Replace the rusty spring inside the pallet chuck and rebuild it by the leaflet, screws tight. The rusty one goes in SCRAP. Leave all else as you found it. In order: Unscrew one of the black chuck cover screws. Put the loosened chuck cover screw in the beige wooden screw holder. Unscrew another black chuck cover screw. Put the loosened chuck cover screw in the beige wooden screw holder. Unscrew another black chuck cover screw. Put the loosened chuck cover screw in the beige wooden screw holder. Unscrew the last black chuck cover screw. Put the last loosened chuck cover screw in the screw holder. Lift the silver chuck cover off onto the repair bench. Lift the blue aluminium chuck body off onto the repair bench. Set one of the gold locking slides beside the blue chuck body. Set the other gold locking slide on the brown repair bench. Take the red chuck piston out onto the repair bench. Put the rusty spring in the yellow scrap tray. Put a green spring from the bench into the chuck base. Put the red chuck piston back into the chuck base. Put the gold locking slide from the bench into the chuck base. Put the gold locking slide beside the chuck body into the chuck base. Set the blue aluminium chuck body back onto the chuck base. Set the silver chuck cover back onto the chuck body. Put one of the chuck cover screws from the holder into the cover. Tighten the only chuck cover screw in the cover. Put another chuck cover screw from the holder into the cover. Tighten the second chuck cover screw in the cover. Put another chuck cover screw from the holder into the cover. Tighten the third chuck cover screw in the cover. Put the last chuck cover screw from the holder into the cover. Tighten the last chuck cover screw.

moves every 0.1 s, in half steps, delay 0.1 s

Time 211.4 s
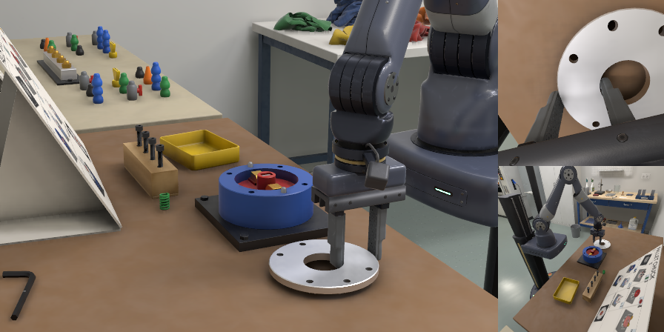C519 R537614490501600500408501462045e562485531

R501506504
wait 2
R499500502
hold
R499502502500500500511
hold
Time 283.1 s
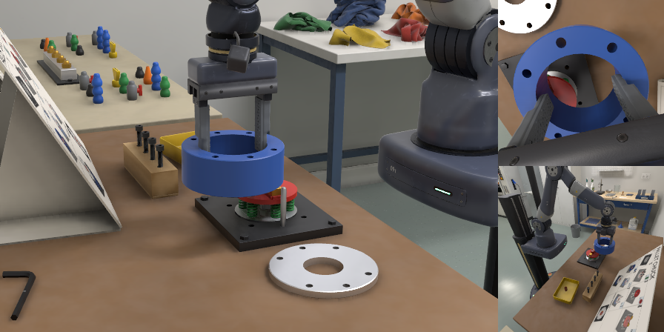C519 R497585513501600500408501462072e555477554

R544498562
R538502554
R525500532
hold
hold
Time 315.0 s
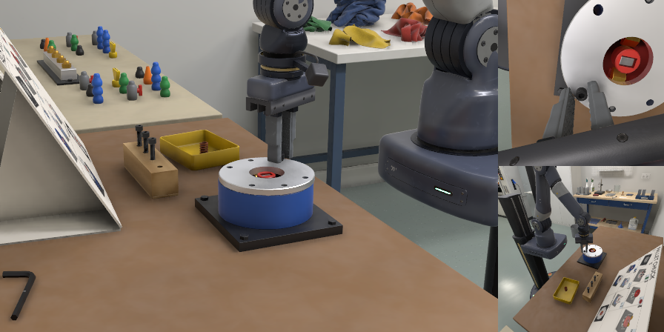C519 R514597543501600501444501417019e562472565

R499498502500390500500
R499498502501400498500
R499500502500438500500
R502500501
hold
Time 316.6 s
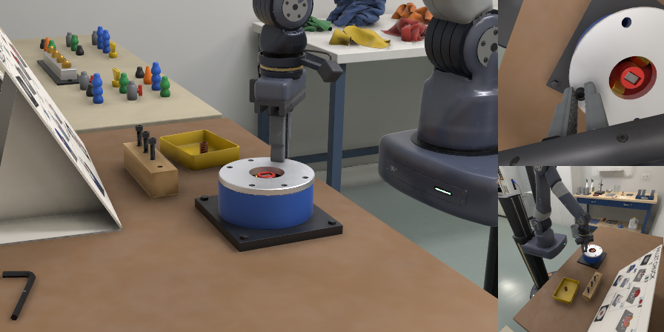C519 R514597543501600501457501410012e562472565

R501500503500608500500
R499500502500610500500
R499500502500610500500
R499500502500610500500
R499500502502608501500
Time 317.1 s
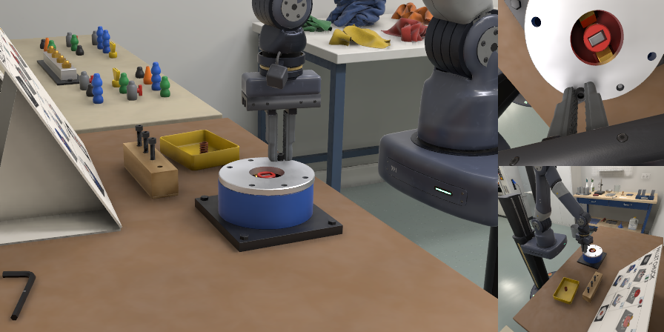C519 R514597543501600501400501492012e562472565

R499500502502610501500
R499500502499610502500
R499500502499608502500
R499500502500608500500
R499500502502610501500
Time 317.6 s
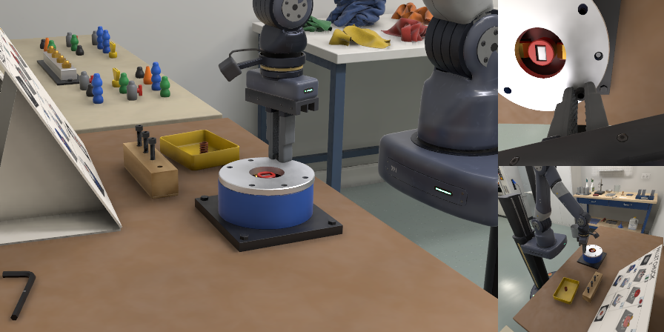C519 R514597543501600501443500582012e562472565

R499500502502610501500
R499498502500610500500
R499498502500608500500
R499498502501608503500
R499498502501608503500
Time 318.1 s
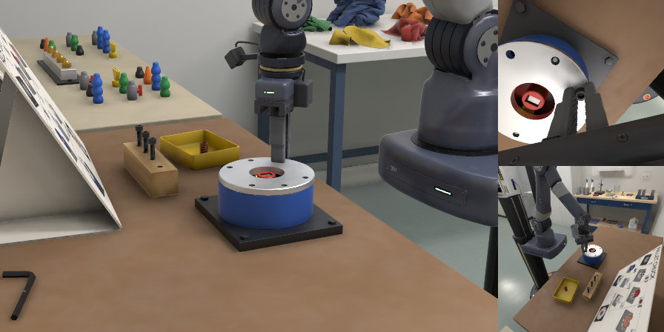C519 R514597543502600501543499590012e562472565

R499498502500608500500
R499498502500610500500
R499498502500608500500
R499498502502610501500
R499498502502608501500
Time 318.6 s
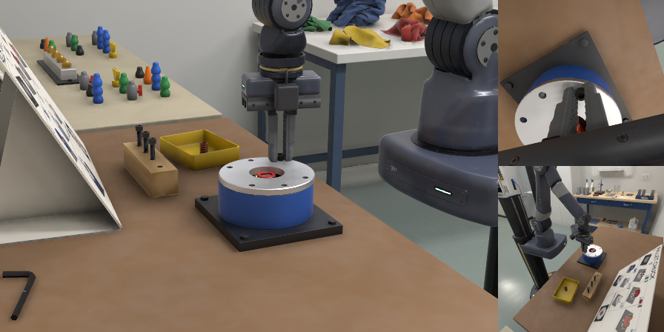C519 R514597543502600500598498519012e562472565

R499498502501606503500
R501498503499606502500
R501498503500592500510
R501498503500518500507
R499498502500436500500
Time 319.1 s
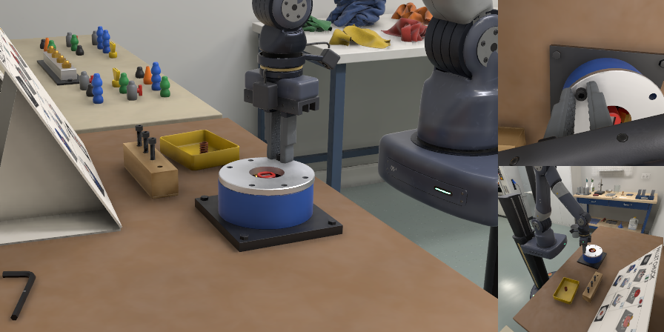C519 R514597543501600501569499428021e562472565

R499500502500396500500
R500500500500390500500
R502500501500390500500
R502500501500392500500
R501498503500392500500
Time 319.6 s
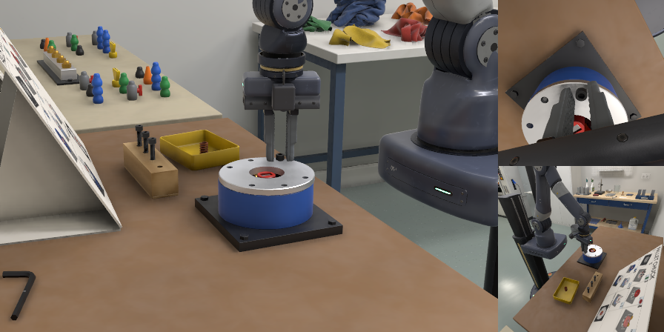C519 R514597543501600501599499516019e562472565

R499498502500392500500
R500500500501390498500
R500500500501390498500
R499500502498392499500
R501498503498390499500
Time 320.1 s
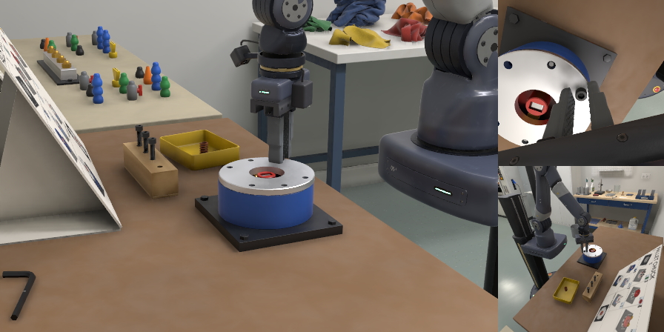C519 R514597543501600501537499593019e562472565

R502498501500390500500
R500500500500390500500
R500500500500392500500
R499500502500392500500
R501500503501388498500
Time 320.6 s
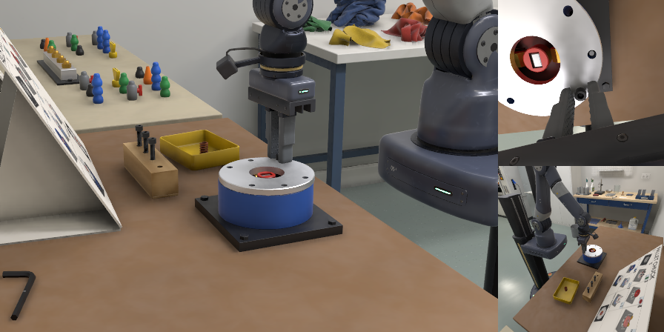C519 R514597543501600501439500579019e562472565

R502500501501388498500
R500498500500392500500
R499498502500394500500
R501500503500390500500
R502500501500390500500
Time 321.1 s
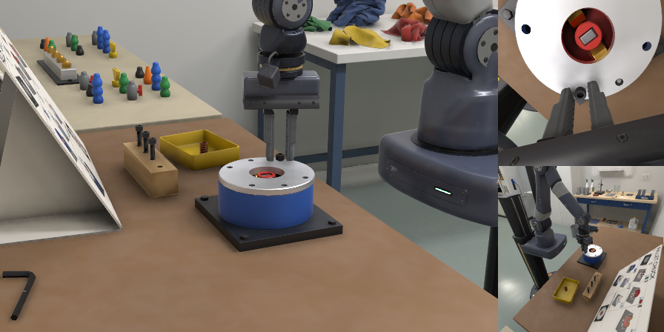C519 R514597543501600501401501486019e562472565

R500500500498390499500
R500498500498390499500
R499498502500392500500
R501500503500392500500
R502500501500390500500
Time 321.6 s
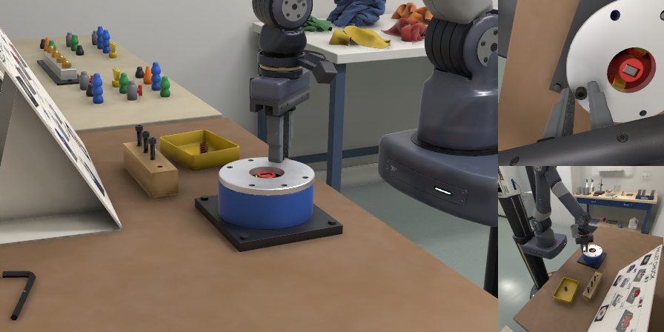C519 R514597543501600501463501407019e562472565

R500500500500400500500
R500500500500438500500
R499500502500478500500
R501498503
R501498503500500500481
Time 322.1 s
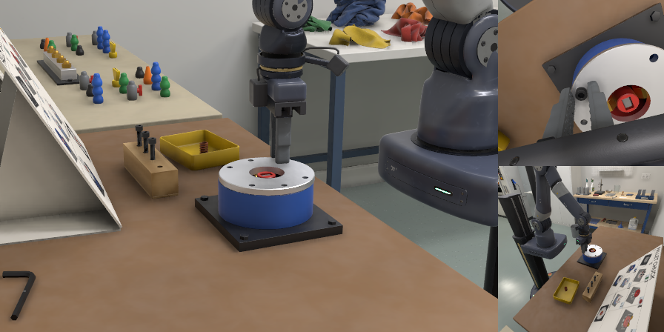C519 R514597543501600501522501402019e562472565

hold
R500500500
hold
hold
hold
R499500502500548500500
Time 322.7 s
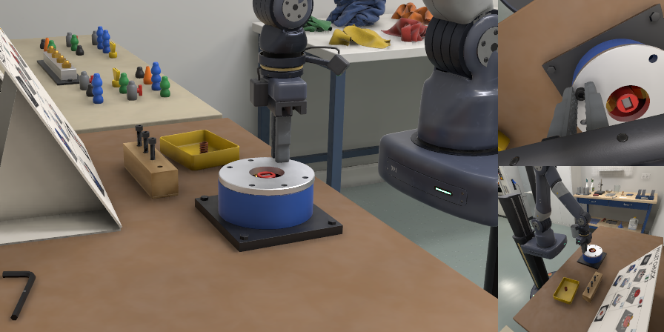C519 R514597543501600501522501402012e562472565

R499500502500594500500
R499500502500606500500
R499500502500608500500
R499500502500608500500
R499500502502610501500
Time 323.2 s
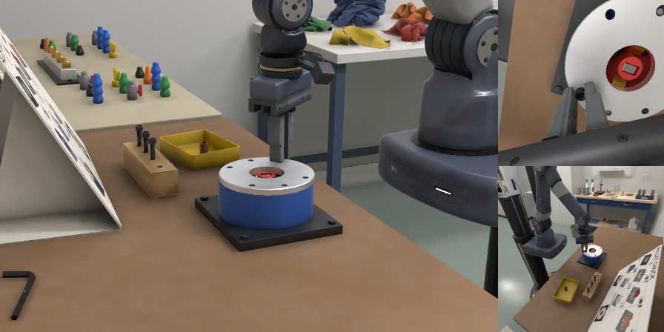C519 R514597543501600501440501420012e562472565

R499500502502612501500
R499500502500610500500
R499500502499608502500
R499500502502610501500
R499498502502608501500
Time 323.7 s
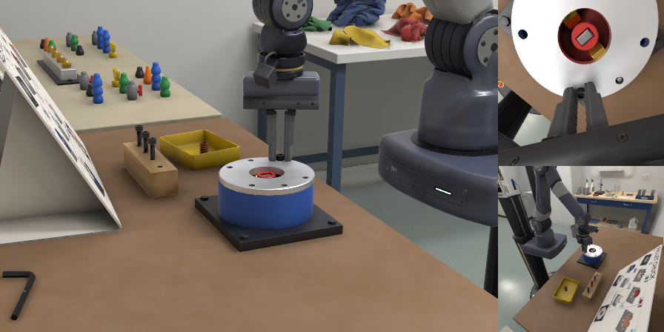C519 R514597543501600501400501503012e562472565

R501498503500610500500
R501498503499610502500
R501498503499610502500
R501498503500610500500
R501498503500608500500
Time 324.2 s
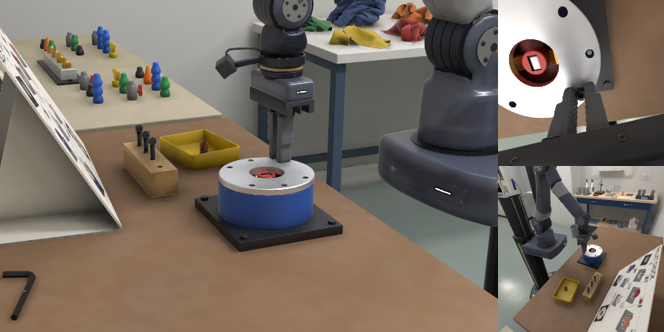C519 R514597543501600501462500592012e562472565

R501498503500608500500
R501498503500608500500
R501498503500608500500
R501498503500610500500
R501498503502610501500
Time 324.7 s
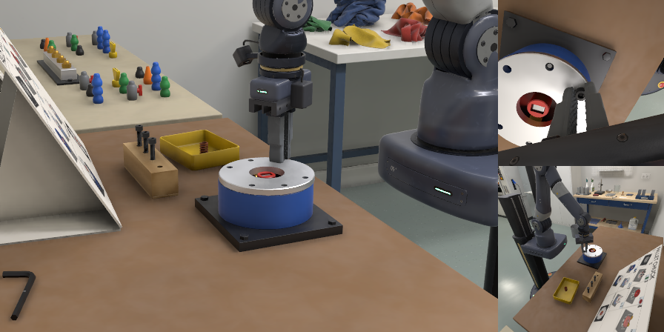C519 R514597543501600500560499580012e562472565

R499498502502608501500
R499498502500610500500
R499498502500610500500
R499498502500608500500
R499498502500608500500
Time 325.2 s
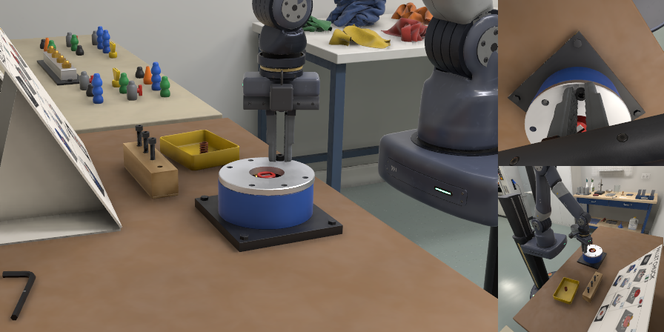C519 R514597543501600501599499487012e562472565

R499498502500608500500
R499498502502594501510
R499498502502516501507
R499498502500432500500
R502498501498398499500
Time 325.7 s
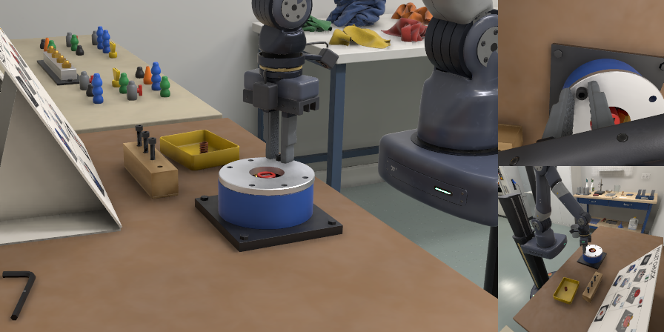C519 R514597543501600501578500437019e562472565

R502500501498390499500
R502500501500390500500
R499500502500392500500
R499498502500390500500
R500498500500390500500
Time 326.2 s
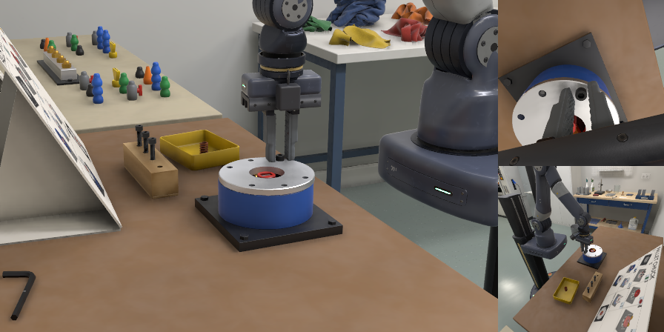C519 R514597543501600501593499536019e562472565

R502500501500392500500
R501500503500392500500
R499500502501392498500
R500498500501392498500
R500498500498390499500
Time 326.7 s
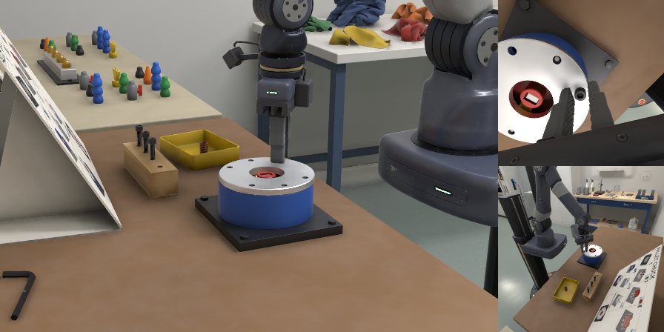C519 R514597543501600501516499599019e562472565

R502500501498392499500
R501500503500392500500
R499500502500392500500
R500500500500392500500
R500500500500390500500
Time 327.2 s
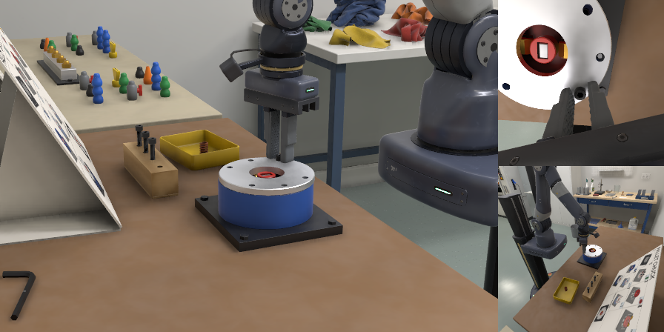C519 R514597543501600501430500571019e562472565

R502498501500392500500
R501498503500392500500
R499500502500392500500
R500500500500394500500
R500500500500392500500
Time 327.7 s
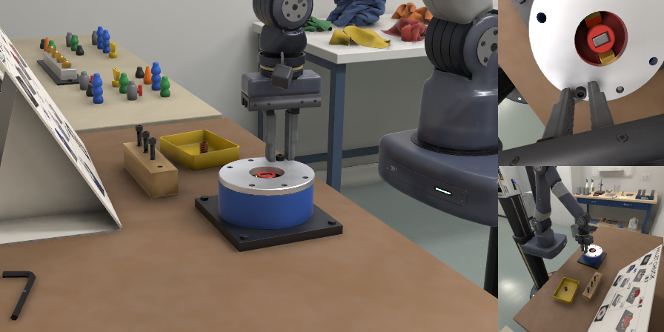C519 R514597543501600501406501465019e562472565

R501498503500390500500
R501498503500392500500
R502500501500390500500
R500500500500392500500
R499500502500400500500
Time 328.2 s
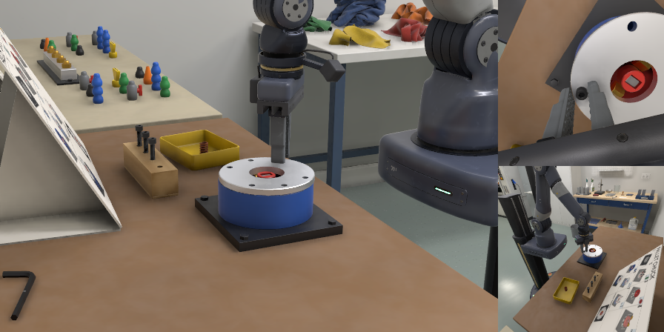C519 R514597543501600501483501401019e562472565

R499498502500436500500
hold
hold
R502500501500500500481
hold
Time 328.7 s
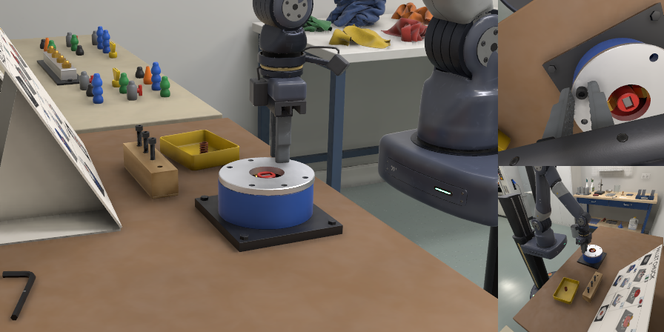C519 R514597543501600501521501402019e562472565

hold
R499500502
hold
hold
R499500502500546500500
R499500502500590500500
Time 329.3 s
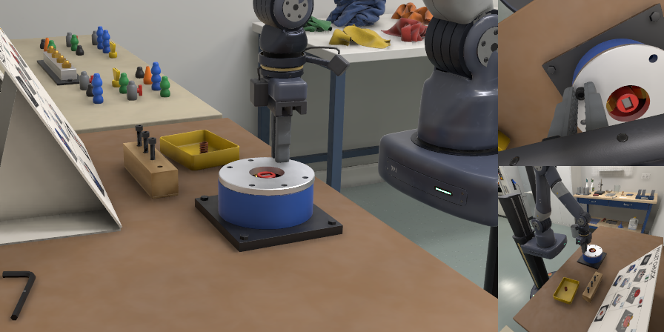C519 R514597543501600501517501402011e562472565

R499500502500606500500
R499500502500604500500
R499500502500606500500
R499500502500606500500
R499500502500608500500
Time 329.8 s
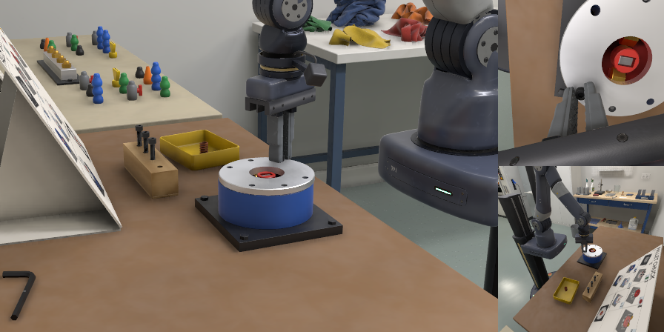C519 R514597543501600501426501432011e562472565

R499500502502606501500
R499500502502606501500
R499498502500606500500
R499498502500604500500
R499498502502606501500
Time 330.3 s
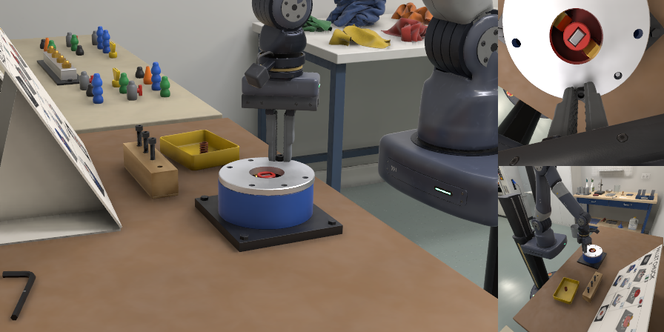C519 R514597543501600501403501526011e562472565

R501498503502606501500
R501498503499606502500
R501498503499606502500
R501498503500604500500
R501498503500604500500
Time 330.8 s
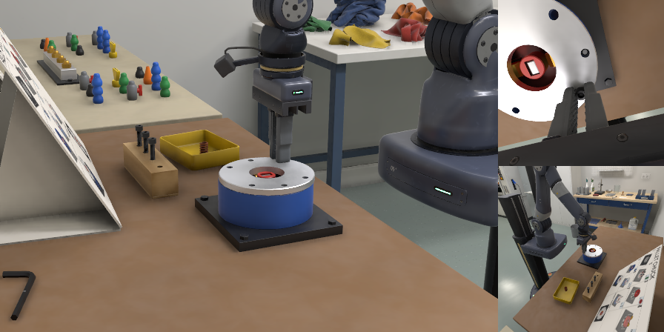C519 R514597543501600501471500596011e562472565

R501498503500606500500
R501498503500606500500
R499498502502608501500
R499498502502606501500
R501498503500606500500
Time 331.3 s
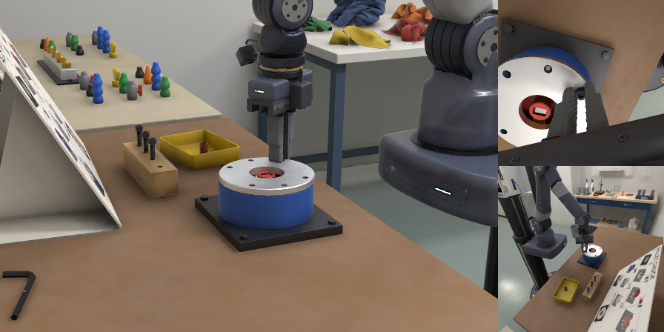C519 R514597543501600501565498576012e562472565

R502498501500608500500
R502498501500606500500
R500500500499604502500
R499500502499598502500
R499500502500562500500
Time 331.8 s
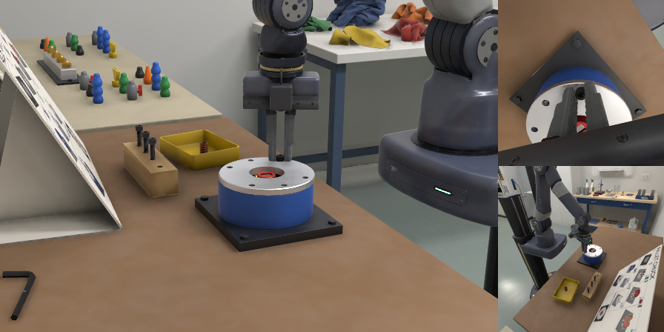C519 R514597543501600501599499486012e562472565

R499500502500524500500
hold
hold
R500498500500454500510
R500498500500408500507
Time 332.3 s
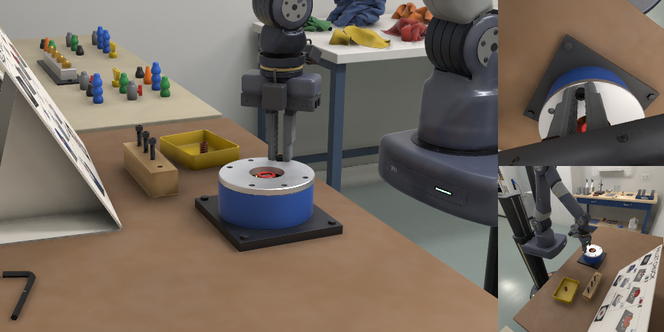C519 R514597543501600501596499472012e562472565

R499500502500392500500
R501500503500392500500
R502500501500390500500
R500498500500390500500
R499498502500392500500
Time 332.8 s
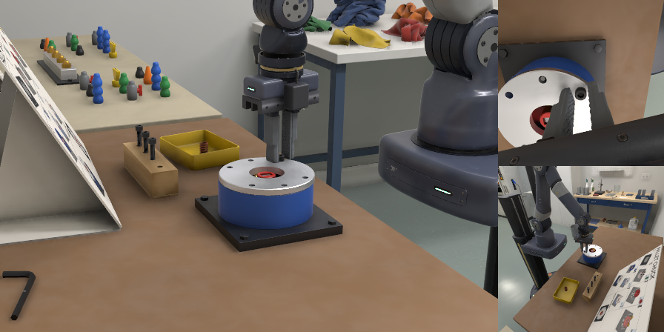C519 R514597543501600501574499568019e562472565

R499500502498390499500
R502500501499390497500
R502500501501392498500
R500500500500392500500
R499500502500400500500
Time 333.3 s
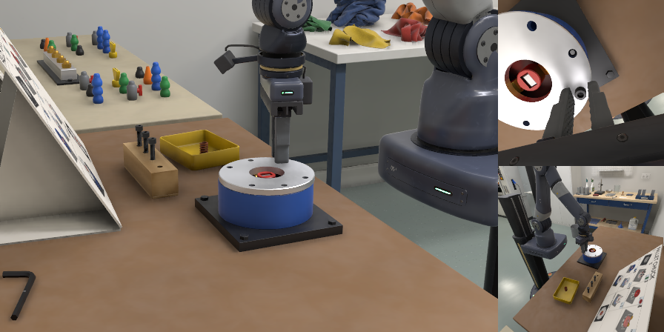C519 R514597543501600501478499598019e562472565

R501498503500438500500
hold
hold
R500500500500500500481
hold
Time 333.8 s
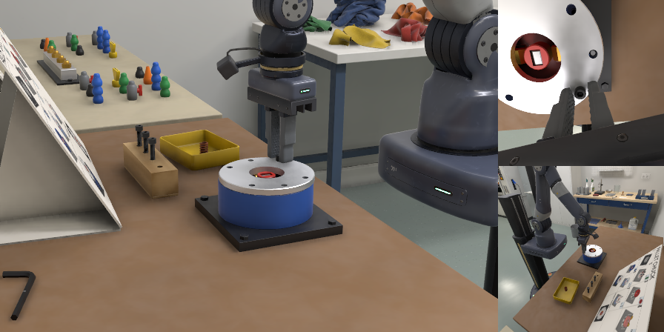C519 R514597543501600501444500583018e562472565

hold
hold
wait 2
R499500502500546500500
R499500502500594500500
R499500502500610500500
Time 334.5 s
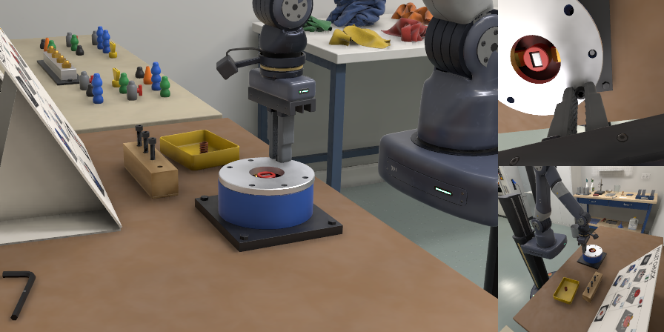C519 R514597543501600501455500589012e562472565

R499500502500608500500
R501500503502608501500
R501500503502610501500
R501500503499610502500
R501500503499604502500
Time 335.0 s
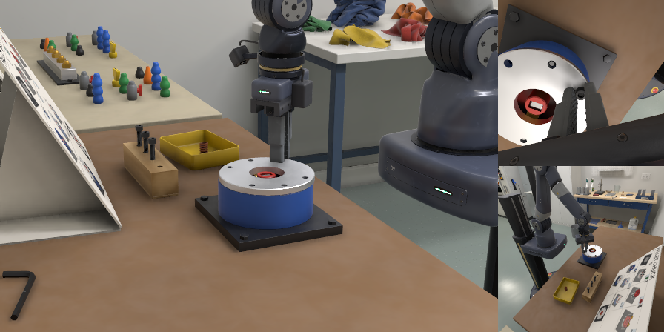C519 R514597543501600501553498585012e562472565

R502500501500566500500
hold
hold
R499500502500500500500
R499500502500500500510
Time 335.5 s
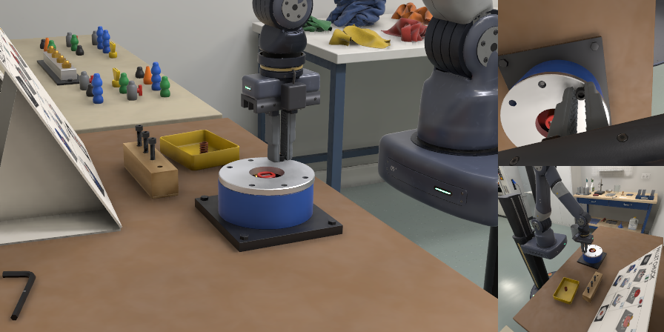C519 R514597543501600501587499549012e562472565

R499500502500500500509
hold
R502498501
hold
hold
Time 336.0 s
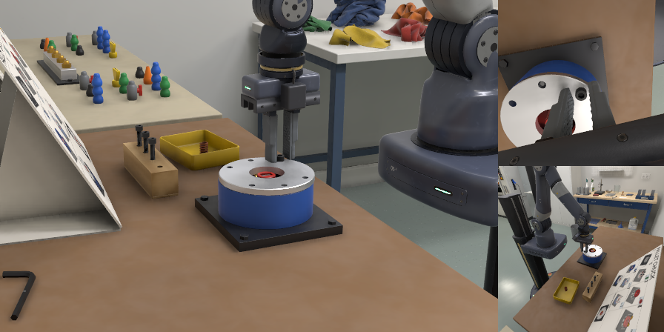C519 R514597543501600501587499549021e562472565

hold
R500488500
R497476503500496500500
R479466512500472500500
R455466520500448500500
R434478530500438500500
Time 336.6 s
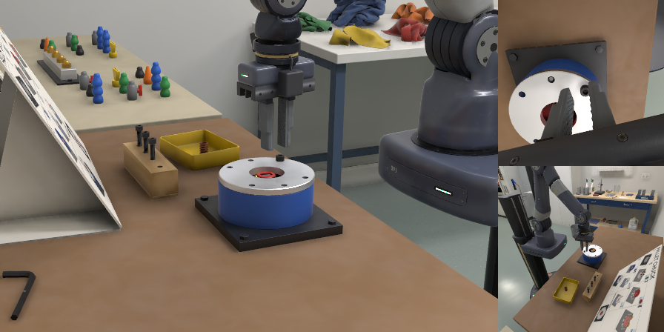C519 R511591545501600501579499561021e564471567

R421492536500436500503
R414500537500436500500
R414500539500434500500
R416500538500436500500
R416500538500436500500
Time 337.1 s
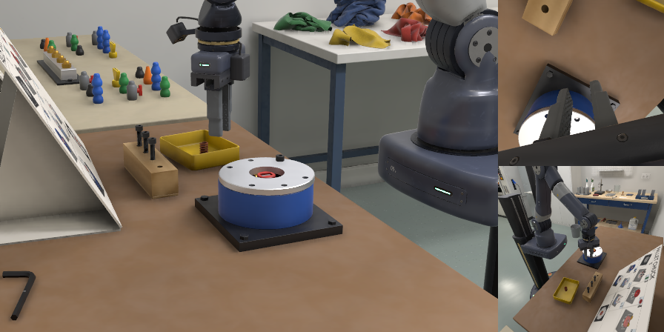C519 R491589554501600500535499594024e553475569

R414500539502434501500
R416500538501436503500
R421504536499436502503
R432508531500440500500
R462508518502464501500
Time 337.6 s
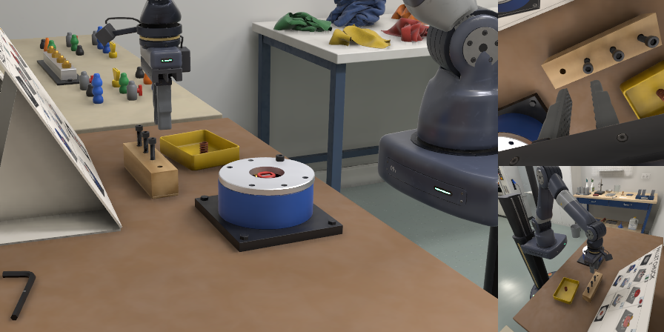C519 R466590565501600500468500595027e537484572

R489502507
R502498501499498502500
hold
hold
hold
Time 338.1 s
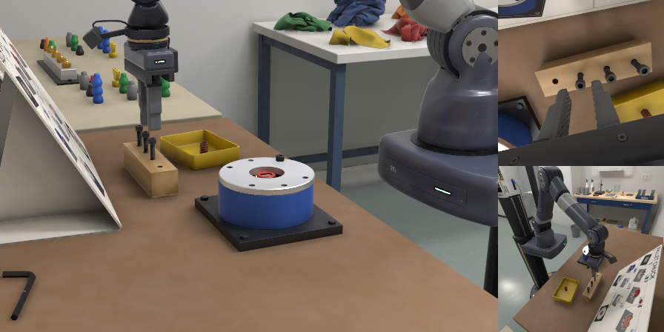C519 R463591567501600500458500591027e534487573

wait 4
R504514499500500500495
R506530500
R506534502502500501500
R502526501
R502514501500500500500
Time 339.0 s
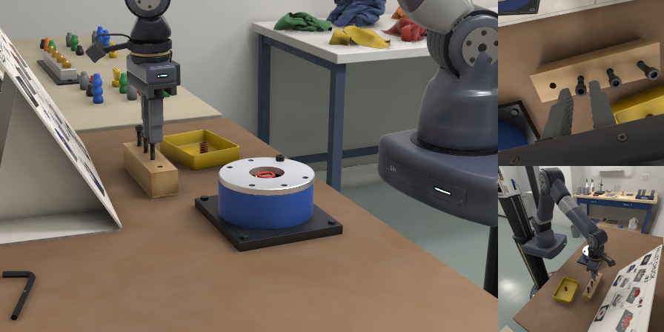C519 R464597567501600501458499591022e532488573

hold
hold
R502498501500500500478
hold
hold
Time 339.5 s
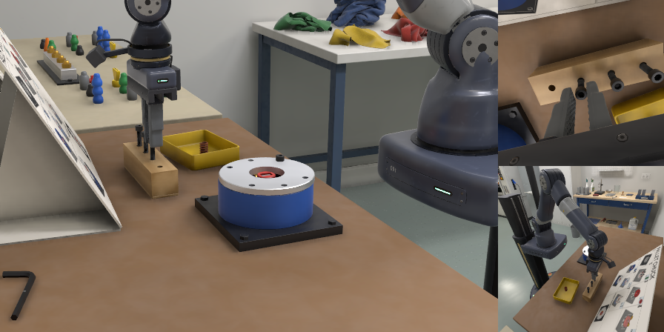C519 R464598567501600501458499591013e531489573

hold
hold
hold
R500478500
R500458500
R502450501
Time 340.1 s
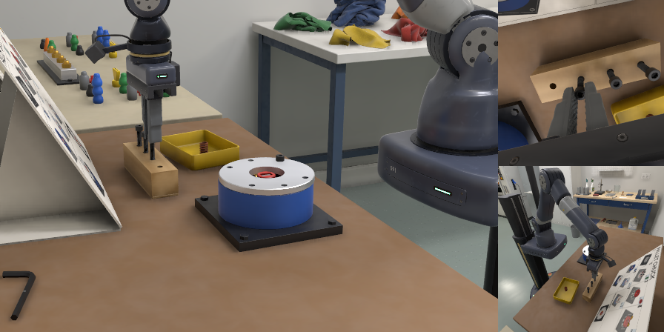C519 R463595567501600501458499591012e532489573

R502450501500496500500
R502438501500472500500
R503430497500448500500
R514442484500438500500
R526458469500434500500
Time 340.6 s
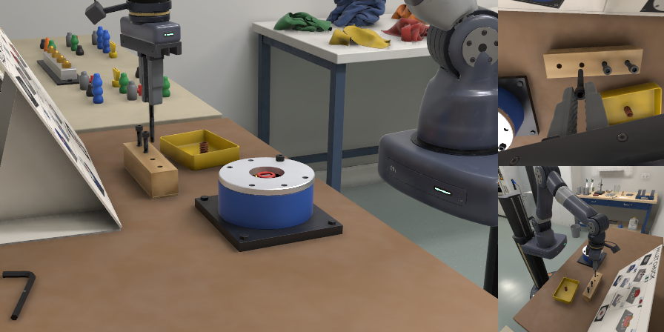C519 R464579566500600501435499576012e538483573

R540480455500436500500
R547494445500434500500
R549498441500436500500
R552498438499436497500
R554500438499434497500
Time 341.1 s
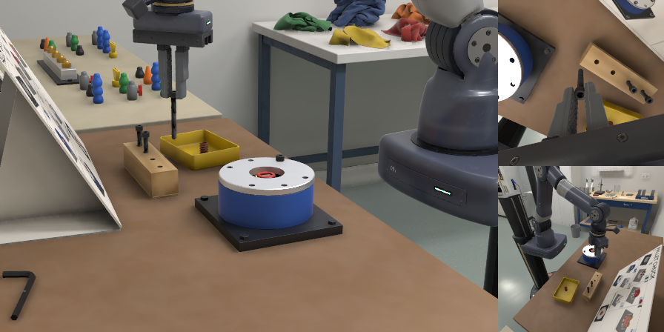C519 R475575551500600501403500523012e547478569

R551498440498436499500
R551498440498436499500
R551498440500434500500
R551500440500434500500
R551500440501436498500
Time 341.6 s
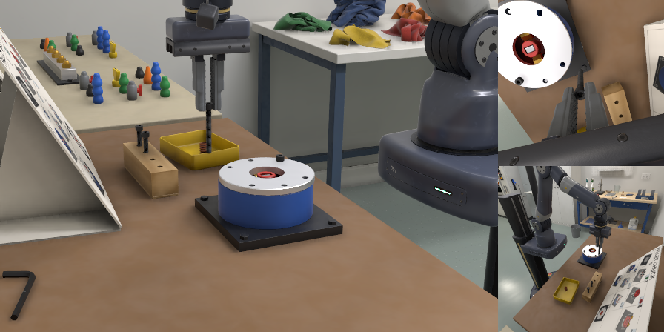C519 R489575534500600501408501461012e555475564

R551500440499436497500
R549500439498434499500
R547504445500434500500
R540508455501440498500
R524506475499464497500
